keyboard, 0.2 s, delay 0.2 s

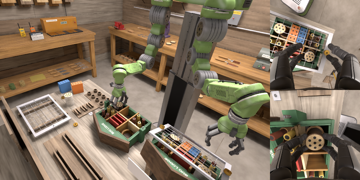R -62 680 787, 0 100 0, 70 1 72, 39, tips 19 -27 146, 18 27 146, -18 26 145, -18 -26 146. L 390 519 384, 0 100 0, 90 0 -44, 70, tips 19 43 147, 18 -43 147, -18 -43 147, -18 43 147. Base. Camera 1581, 4 57 82, 100 -7 0

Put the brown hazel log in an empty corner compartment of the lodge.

R> z7 thumb 0 -2 0 index 0 3 0 middle 0 2 0 ring 0 -3 0
